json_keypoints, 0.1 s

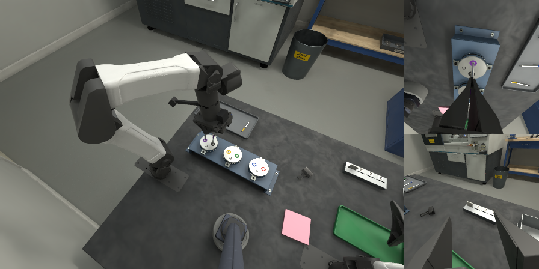R 283 -369 128, 80 53 -27, 58 -81 14, 75. L 220 210 113, -3 -25 -97, 100 -9 -1, 4. Camera -99 36 633, 48 28 -83, 51 -86 0
{"right": {"points": [186.9, -432.1, 160.2, 256.0, -330.3, 121.1, 310.8, -406.9, 134.3]}, "left": {"points": [223.6, 240.5, 228.9, 232.0, 209.2, 112.8, 208.2, 211.3, 113.0]}}

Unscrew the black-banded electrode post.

{"right": {"points": [186.8, -432.1, 160.3, 256.0, -330.4, 121.1, 310.7, -407.0, 134.3]}, "left": {"points": [211.9, 239.0, 229.1, 230.2, 213.5, 112.9, 210.6, 207.0, 113.0]}}
